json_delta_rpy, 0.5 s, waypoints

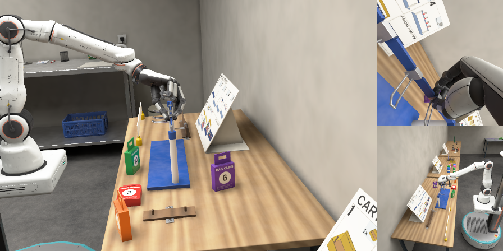R 652 -57 214, 10 -54 -83, 99 -3 14, 6, tips 22 53 176, 33 80 178, 10 82 177, -14 61 79, -31 60 72. Base. Camera 607 -1439 616, 8 95 -31, 99 -10 -5

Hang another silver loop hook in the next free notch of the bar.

{"arm": {"position": {"x": -1.1, "y": 0.6, "z": -11.6}, "grip": 0.00, "thumb": {"thumb_x": 5.9, "thumb_y": 35.1, "thumb_z": -15.0}, "index": {"index_x": -4.0, "index_y": -20.1, "index_z": -8.1}, "middle": {"middle_x": -1.6, "middle_y": -16.6, "middle_z": -8.3}, "ring": {"ring_x": -0.2, "ring_y": 0.5, "ring_z": -0.4}, "little": {"little_x": 0.7, "little_y": -0.5, "little_z": 0.4}}}
